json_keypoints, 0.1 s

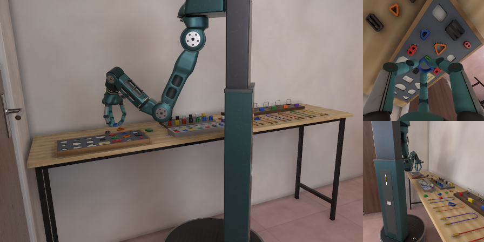R 479 27 94, 0 0 -100, -75 67 0, 28, tips 0 -22 153, 19 11 153, -21 12 152. Base. Camera -219 1255 426, 27 -93 -24, -96 -27 -3
{"arm": {"points": [478.9, 26.8, 213.5, 496.7, 10.8, 93.5, 460.6, 43.1, 93.6], "thumb": [0.0, -21.6, 152.6], "index": [19.1, 11.0, 152.6], "middle": [-20.7, 11.9, 152.4]}, "base": [0.0, 0.0, 0.000]}

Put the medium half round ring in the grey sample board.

{"arm": {"points": [476.0, 26.9, 215.0, 488.8, 15.8, 95.1, 463.8, 38.1, 95.0], "thumb": [0.0, -20.1, 151.9], "index": [17.3, 10.2, 151.8], "middle": [-18.7, 10.9, 151.8]}, "base": [26.1, -0.3, -0.031]}
